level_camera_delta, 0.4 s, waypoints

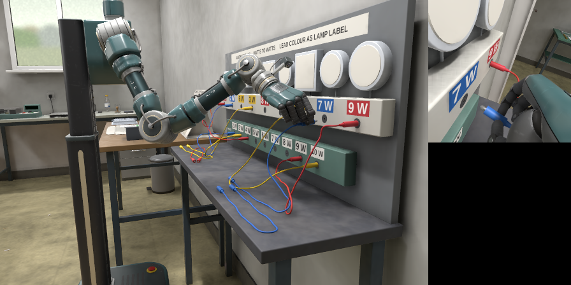R 233 109 793, 44 90 -4, 29 -18 -94, 2, tips 19 34 106, 18 56 108, 6 45 63, -10 43 56, -22 42 51. Base. Camera 1085, 0 18 98, 100 3 0

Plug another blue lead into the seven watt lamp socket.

R513498503501486503498t502506497i502493496m500500501r500500500l501499501 B500500500
